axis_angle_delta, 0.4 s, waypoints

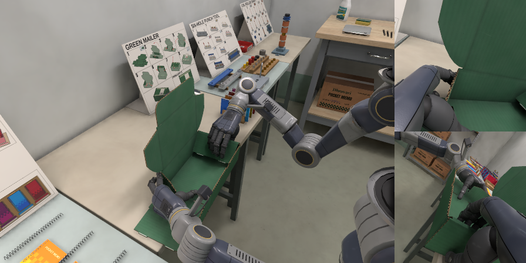R 476 -107 834, -3 36 -93, 2 93 36, 48, tips 15 14 124, 21 76 125, 3 78 125, -12 77 122, -27 77 109. L 536 96 823, 29 -83 -48, -95 -20 -24, 96, tips 20 13 123, 25 -108 123, 6 -106 125, -10 -40 66, -21 -39 60. Base. Camera 211 514 1402, 42 -69 -59, -86 -52 0

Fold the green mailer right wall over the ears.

right position: 1.6 -0.6 -0.7; rotation: -0.98 -0.10 0.16 15.0; gripper: 1.3; thumb: 0.2 3.0 -0.7; index: -0.1 -1.4 -0.3; middle: 0.0 -0.7 -0.1; ring: -0.1 -0.3 -0.1; little: 0.0 -0.1 0.0
left position: 0.0 -0.4 -1.2; rotation: 0.63 -0.67 -0.39 1.6; thumb: -2.8 0.3 -0.6; index: 0.0 -0.1 -0.1; middle: 0.0 0.0 -0.1; ring: 0.0 0.0 0.0; little: 0.0 0.0 0.0
